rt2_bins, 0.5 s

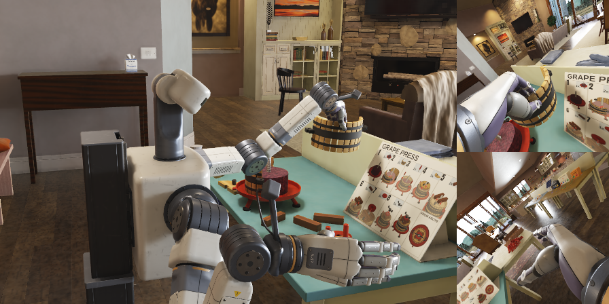R 294 -470 354, 82 53 -21, 55 -83 4, 96, tips 15 -12 123, 21 106 124, 4 106 125, -13 107 122, -28 104 102. L 763 391 363, 40 17 -90, -52 -77 -37, 2, tips 20 -38 123, 21 -57 126, 2 -52 124, -12 -50 122, -27 -60 108. Base. Camera -154 -1134 714, 29 92 -25, 95 -30 0

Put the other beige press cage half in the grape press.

0 128 128 128 128 128 128 0 128 128 128 128 128 128 128 128 128 128 128 128 128 128 128 109 164 91 123 125 199 255 128 128 128 128 128 128 128 128 128 128 128 128 128 128 128 128 128 128
